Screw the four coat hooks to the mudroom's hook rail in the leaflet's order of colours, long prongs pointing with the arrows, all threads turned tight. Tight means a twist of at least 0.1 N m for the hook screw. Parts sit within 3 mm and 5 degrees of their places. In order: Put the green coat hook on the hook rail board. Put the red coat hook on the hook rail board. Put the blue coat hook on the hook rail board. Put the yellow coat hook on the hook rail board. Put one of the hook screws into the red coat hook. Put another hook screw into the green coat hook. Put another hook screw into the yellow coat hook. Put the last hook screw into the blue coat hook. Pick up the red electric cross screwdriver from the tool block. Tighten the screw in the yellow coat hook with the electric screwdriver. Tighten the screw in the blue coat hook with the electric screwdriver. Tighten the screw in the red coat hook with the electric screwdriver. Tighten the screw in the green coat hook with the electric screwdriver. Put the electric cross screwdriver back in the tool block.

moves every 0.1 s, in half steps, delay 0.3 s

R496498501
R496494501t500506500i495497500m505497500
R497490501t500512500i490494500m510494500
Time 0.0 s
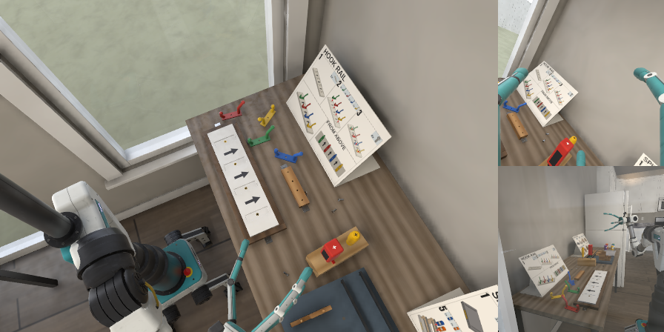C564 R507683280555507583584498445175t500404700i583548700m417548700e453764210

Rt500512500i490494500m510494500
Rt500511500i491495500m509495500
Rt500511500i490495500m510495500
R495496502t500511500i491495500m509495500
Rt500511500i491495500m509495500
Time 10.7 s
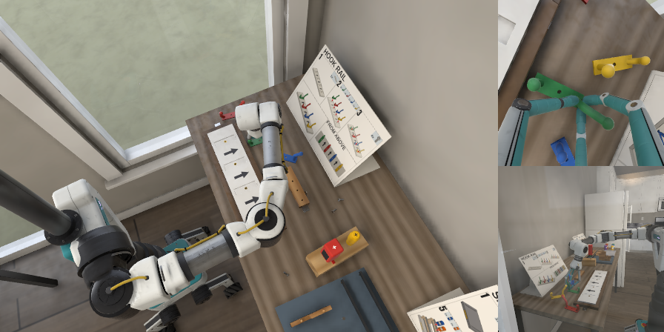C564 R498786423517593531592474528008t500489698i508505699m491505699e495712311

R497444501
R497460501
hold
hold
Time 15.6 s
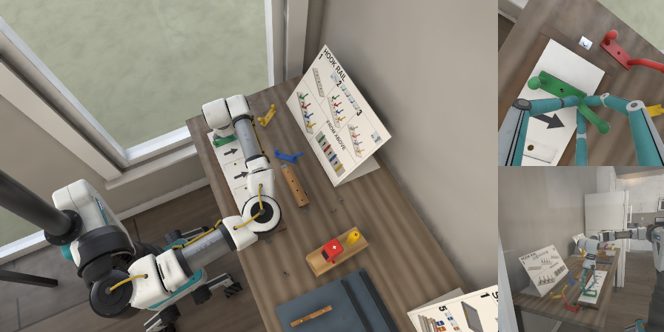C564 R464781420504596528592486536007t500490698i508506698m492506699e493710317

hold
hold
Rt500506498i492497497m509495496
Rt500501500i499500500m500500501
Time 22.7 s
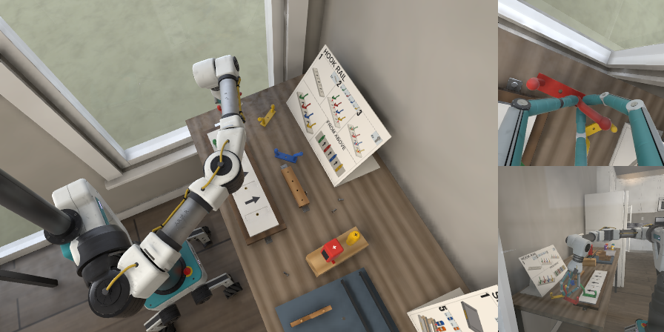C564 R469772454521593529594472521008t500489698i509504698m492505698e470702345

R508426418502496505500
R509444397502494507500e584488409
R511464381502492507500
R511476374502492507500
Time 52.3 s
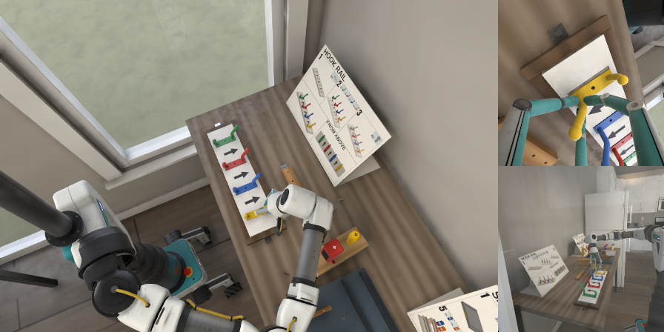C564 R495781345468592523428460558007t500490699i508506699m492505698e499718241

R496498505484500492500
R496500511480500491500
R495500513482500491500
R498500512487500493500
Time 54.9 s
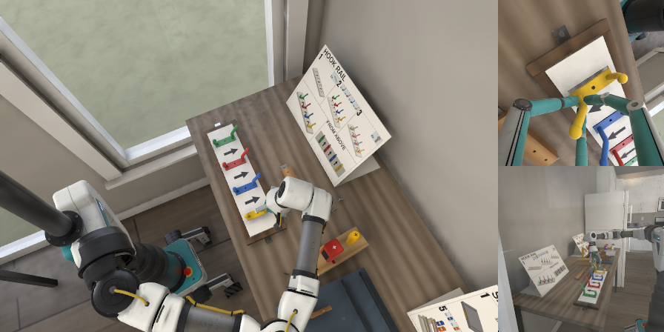C564 R496779345471594518426466558007t500490699i509505699m493505698e501716244

R492500499499500502500
R492500499499500504500
R494502498498500506500
R498504499497500508500
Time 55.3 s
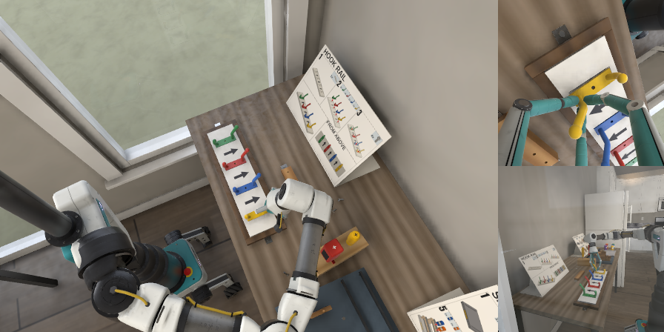C564 R496780345471594519426465558007t500490699i509505699m493505698e501717244

R498504499497500508500
R499502497496500505500
R499500496493500502500
R498498499488500498500
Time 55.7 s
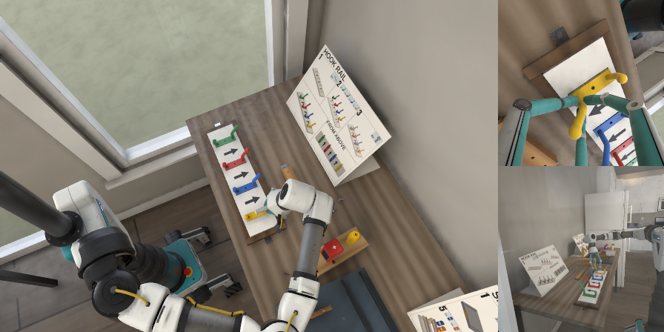C564 R495781344468593518427464558007t500490699i509505699m492505698e501718244

R496498505483500494500
R496500511482500491500i482492492m515490493
R498500512482500491500
R499500510487500493500
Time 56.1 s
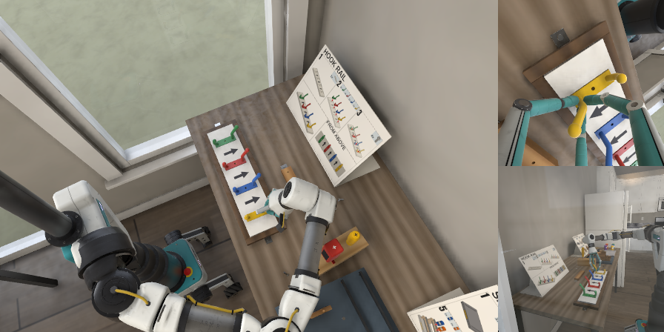C564 R496781344466593515428465559007t500490699i509505699m492505698e501718246

hold
R497498501
hold
hold
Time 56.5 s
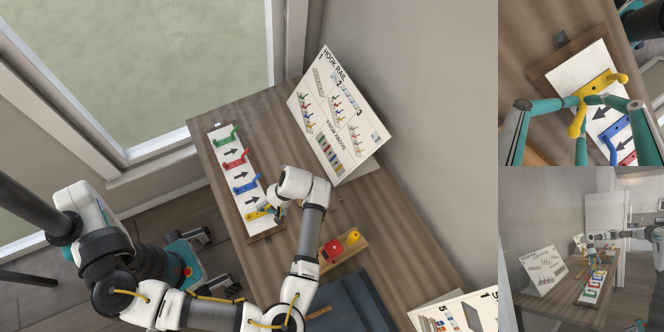C564 R496782345471595505426474563007t500490699i509506699m492505698e503716254

Rt500505498i491496496m508495497
Rt500499500i500500501m500500501
Ri501500500m499500500
Rt500498500i501501500m499500500
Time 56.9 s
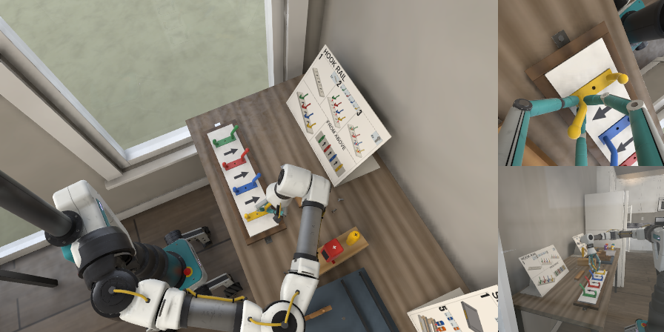C564 R496782345471596504426475563007t500490699i509506699m492505698e503716254

Rt500498500i501501499m498501499
Rt500497500i501501499m498501499
Rt500494500i504502500m494503500
Ri504502500
Rm496502501
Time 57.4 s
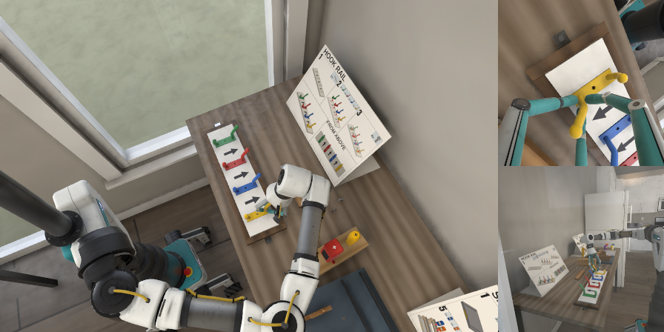C564 R496782345471596504426475563013t500487699i512507699m490506699e503716254

Rt500499501m498501501
R486490497t500499501
R465474490e498484487
R440454483i501500501
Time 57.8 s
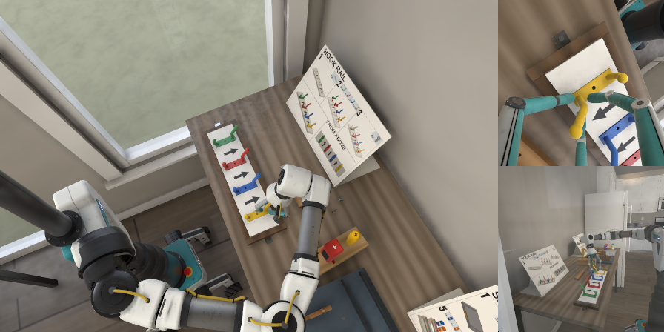C564 R496782345471596504426475563024t500482699i516509699m485509699e503716254

R421438476
R427426465499498497500
R455414454499496496500
R499416449498494493500
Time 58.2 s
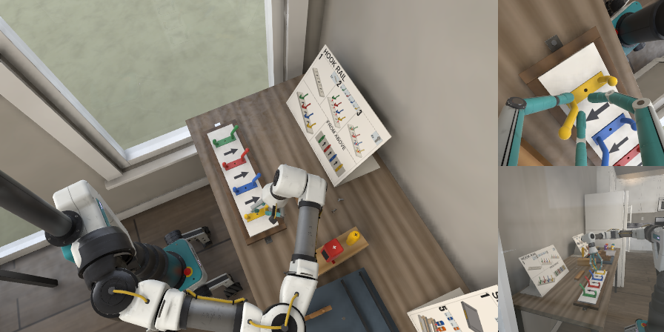C564 R491778344471596504426475563025t500481700i516509699m484510699e503713252

R552430451499494491500
R593448455500494489500
R614460460500494489500
R622462463498492487500
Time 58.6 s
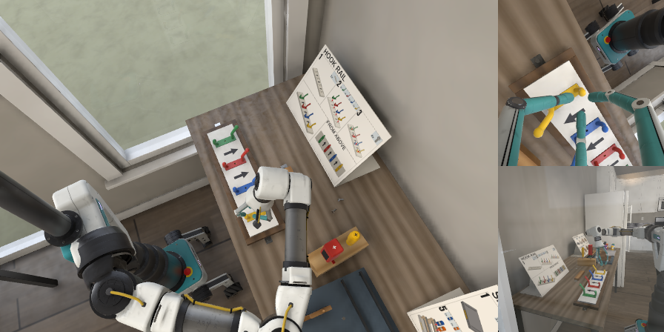C564 R483765336474597504424477561026t500481700i517509700m484510699e502707246

R620464467498492487500
R622464474498492487500
R623464483498494487500
R624462498497494484500
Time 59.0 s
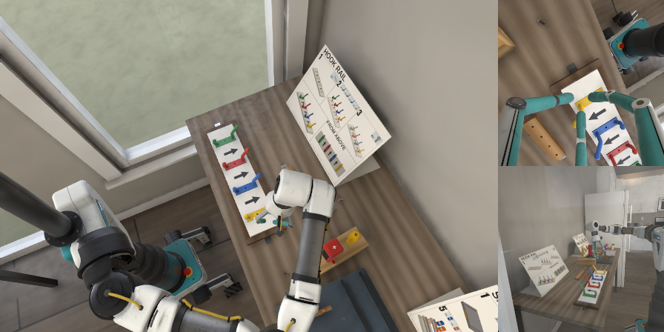C564 R505756328481598503420483558026t500481700i517509700m484510699e500702241

R622462516497492484500
R617464536499492485500
R609466556499492485500e515466588
R600480570498494487500e512470602
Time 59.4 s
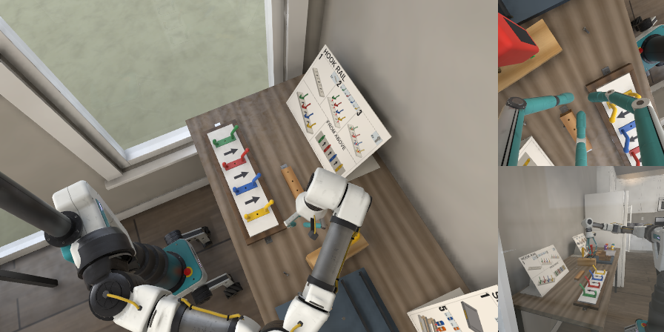C564 R528750325488599501417489555026t500481700i517509700m484510699e502698246

R589500577498494487500
R568530571500496487500
R544562554500498489500
R521586535
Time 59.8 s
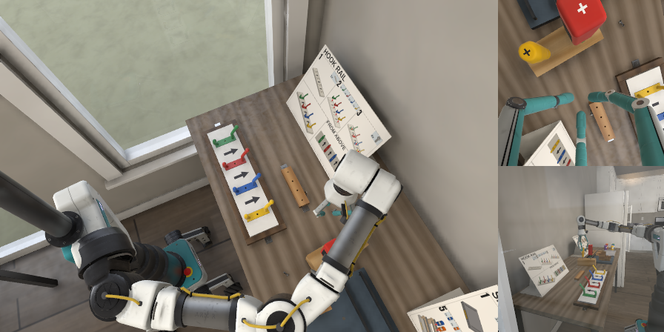C564 R548745334495600500414495551026t500481700i517509700m484510699e504693264

R503594520
R492594510
R487590506
R488582504
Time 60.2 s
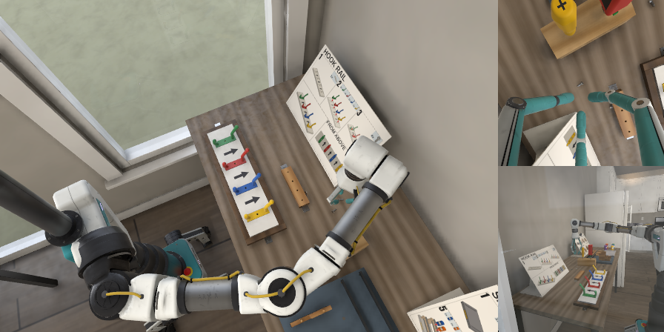C564 R557757343499600500413499550026t500481700i517509700m484510699e505698271

R490570505
R490548503
hold
R496506501
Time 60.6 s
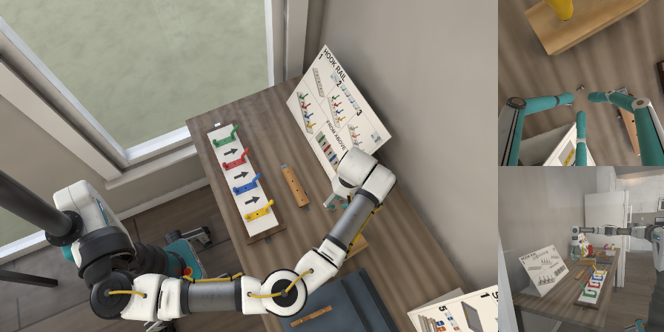C564 R556771344500600500413500550026t500481700i517509700m484510699e505704270

hold
hold
R497510501500492500500t500502499i497499499m502499499
R499526502500484500500t500507498i491495497m507495498
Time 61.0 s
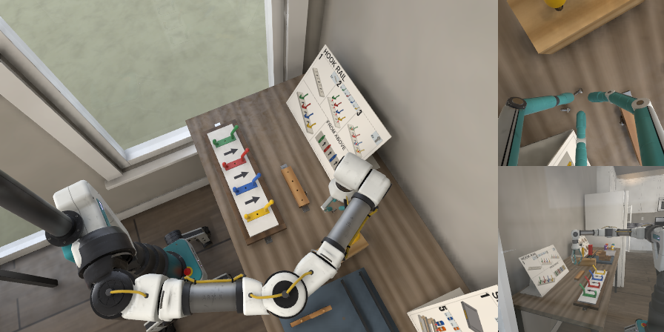C564 R555778345500600500413500550026t500481700i517509700m484510699e505707270

R500542500500478500500t500502500i498499499m501499500
R500550500501476498500t500505499i494496498m506497498
R500548500501482498500t500498501i503502501m498502501
R498540499
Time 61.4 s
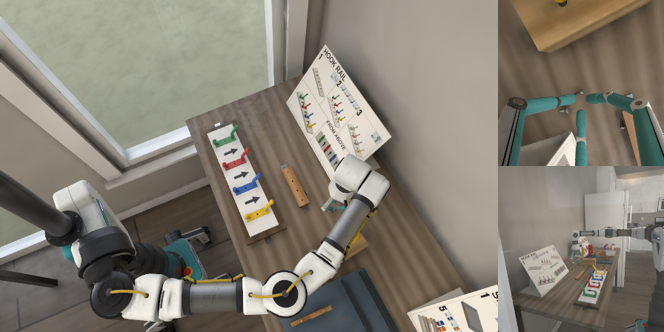C564 R555782345500600500410500543015t500485698i511506698m488507698e505709270

R498530499
R496522499
R497510501i501500501
hold
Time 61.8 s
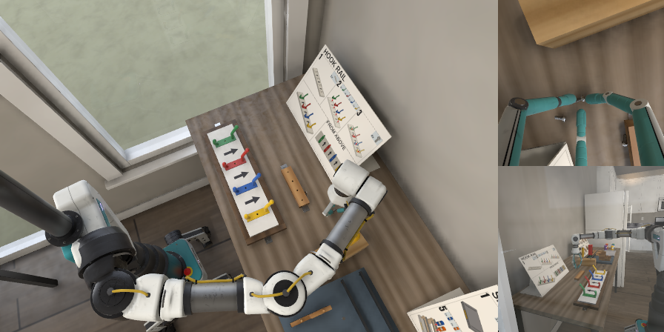C564 R555789345500600500407500536019t500484699i513508699m487508699e505712270

R497498501
hold
hold
Rt500505500i495498500m503498500
hold
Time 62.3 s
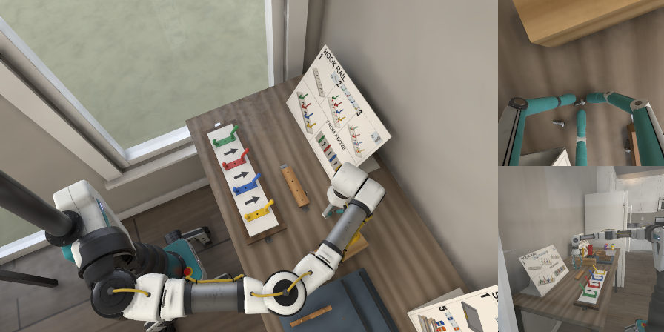C564 R555792345500600500407500536020t500484699i515508700m486508699e505713270

Rt500505500i495497500m503498500
Rt500505500i495497500m503498500
Rt500505500i495497500m503498500
Rt500505500i495497500m503498500
Rt500499500i500500499m503498501
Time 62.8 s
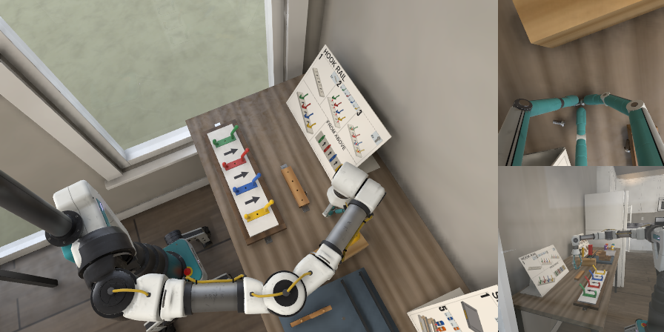C564 R555792345500600500407500536010t500489699i509506700m489506699e505713270

Rm504498500
Rt500505498i494496497m503498498
Rt500507498i491495497m504498497
R496494501i492495498m504498498
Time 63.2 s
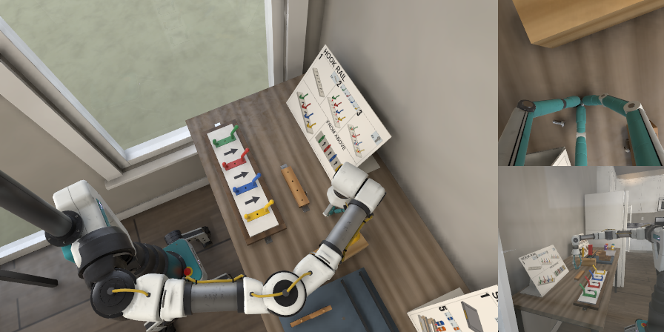C564 R556792345500600500407500536006t500491700i508505700m492504700e505713270

R497488501
R497478501
R497466501
R496452501
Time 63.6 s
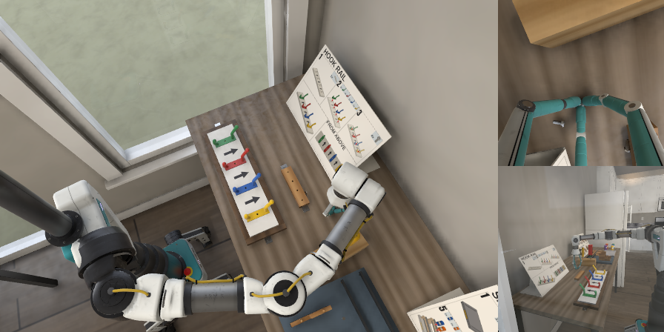C564 R555791345500600500407500536004t500493699i507505700m492504699e505713270

R496442501
R496448499
R498468499
hold
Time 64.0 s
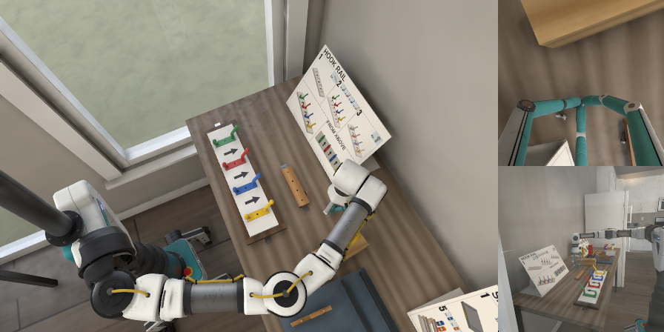C564 R555785345501600501407500536004t500493699i507505700m493504699e505711270

R497496501
hold
hold
R492470504498496499500i492495497
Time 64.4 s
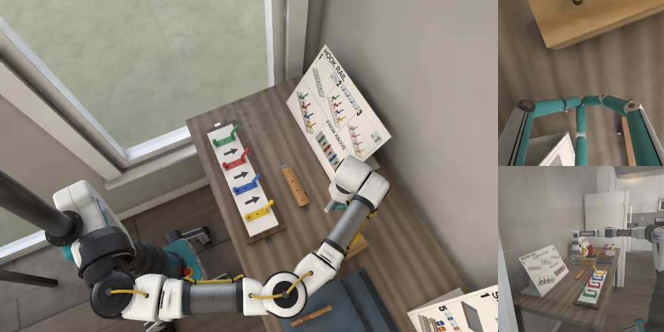C564 R555781345500600500407500536004t500493699i507505700m493504699e505708270

R482446508499488497500
R453432524501462490500
R423438536504436484500m505499499
R402454548503416480500
R391466554500408477500
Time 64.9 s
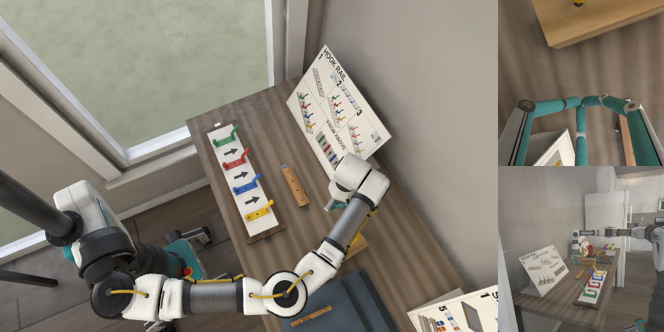C564 R555777345501600500406501533004t500493699i507505700m492504699e505706270

R388478558496404475500
R386480557492404474500e500480506
R389480556489406473500
R387480555487406472500
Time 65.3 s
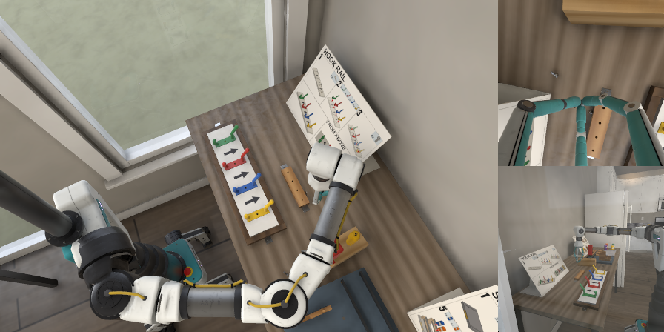C564 R541768353512599504401512489004t500493699i507505700m493505700e505703265

R387482555483406471500
R387484555481408470500
R386484557477410468500
R388482558474410465500
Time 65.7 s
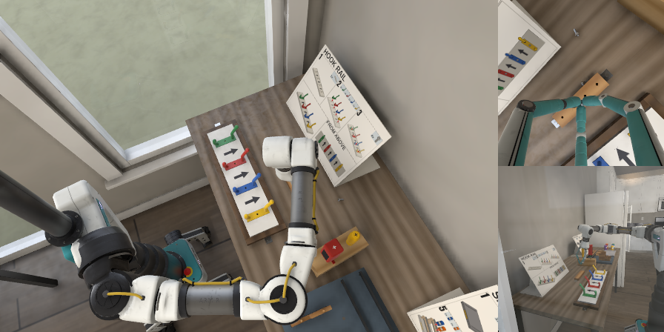C564 R522765363525596509428525435004t500493699i507505700m493505700e505698268

R389482556470412464500e483452588
R389482556469414463500
R389482556467416463500
R389486556463416461500
